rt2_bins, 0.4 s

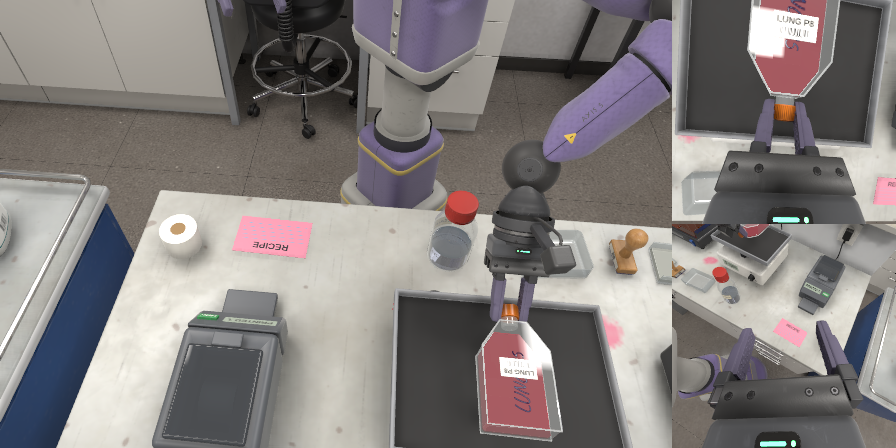R 289 -51 343, 28 85 -45, 96 -21 20, 68. L 279 453 158, 46 45 -77, 71 -71 1, 20. Camera 640 556 733, -39 -47 -79, -77 64 0

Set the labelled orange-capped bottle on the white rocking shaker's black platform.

0 128 128 128 128 128 128 0 128 127 127 128 128 128 208
